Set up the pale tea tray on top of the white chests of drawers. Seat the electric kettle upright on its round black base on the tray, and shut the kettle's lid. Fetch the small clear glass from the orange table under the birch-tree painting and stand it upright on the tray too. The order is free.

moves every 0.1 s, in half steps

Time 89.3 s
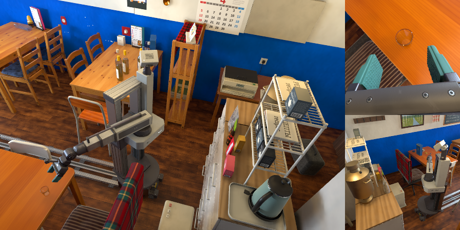C542 R329830444443566451436500577078e376797483

R500556500e500548500
R500556500e500548500
R500558500e498548499
R500556500e500548500
R500556500e500548500
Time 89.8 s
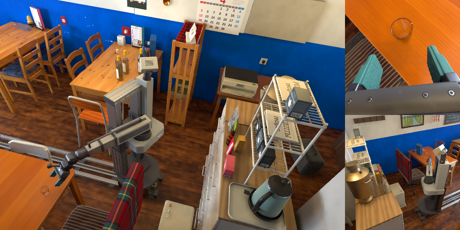C542 R329842444443566452436500577078e376810483

R500554500e500548500
R500550500e502548501
R500546500e503548503
R500538500e503540503
R500528500e502528501
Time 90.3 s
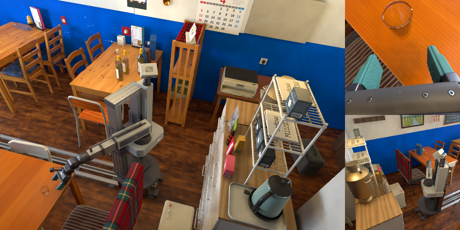C542 R328854444442565451436500577078e376822484

R500516500e500516500
R500510500e500508500
hold
hold
hold
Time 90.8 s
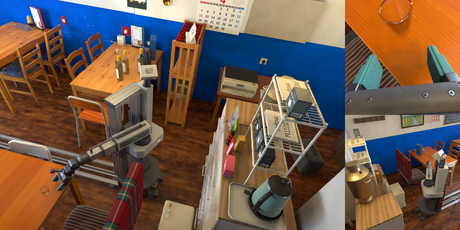C542 R328856444442565451436500577078e376824484

R487498488
R472498475
R456498465
R449498461500502500500
R447500460
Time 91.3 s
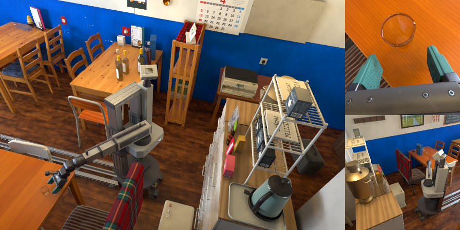C542 R321856437442565451436500577078e369824477

R449502461
R455500467
R466498474
R483498487
hold
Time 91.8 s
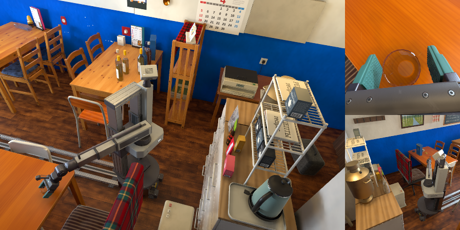C542 R311856430441564451436500577078e359824470

R500500500
R500500500500500500497
hold
hold
R500500500500500500497
hold
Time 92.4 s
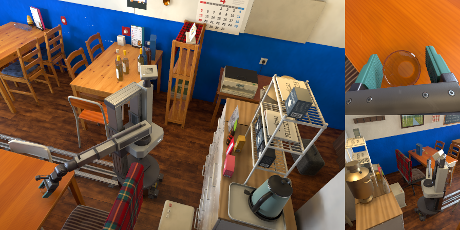C542 R311856430441564451436500577073e359824470

R500500500500500500497
hold
R500500500500500500497
hold
R500500500500500500497
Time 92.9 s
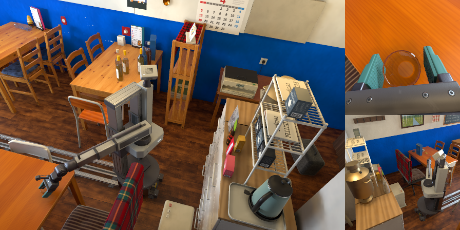C542 R311856430441564451436500577067e359824470

hold
R500500500500500500497
hold
R500500500500500500497
hold
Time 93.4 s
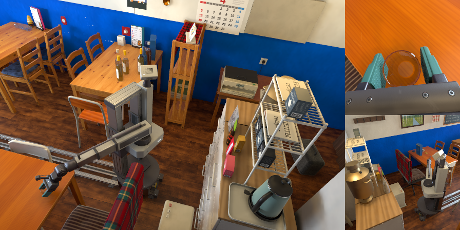C542 R311856430441564451436500577058e359824470

R500500500500500500497
hold
R500500500500500500497
hold
R500500500500500500497
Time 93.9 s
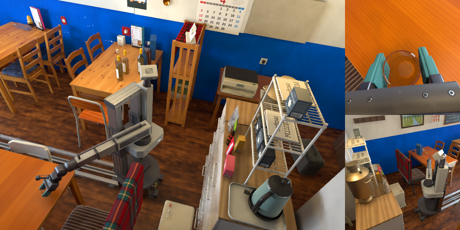C542 R311856430441564451436500577049e359824470

hold
R500500500500500500497
hold
R500500500500500500497
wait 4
R500498500
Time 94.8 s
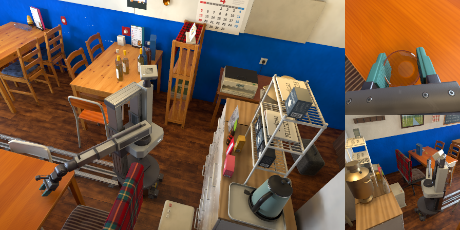C542 R311856430441564451436500577046e359824470

R500494500
R500486500e500486500
R500478500e500478500
R500470500e500470500
R500462500e500462500
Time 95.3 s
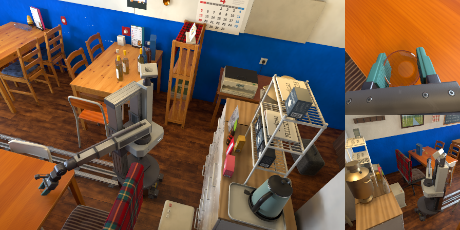C542 R311852430441564451436500577046e359820470

R500454500e502456501
R500448500e502452501
R502442501e504452501
R502438501e505452504
R500440500e503452503
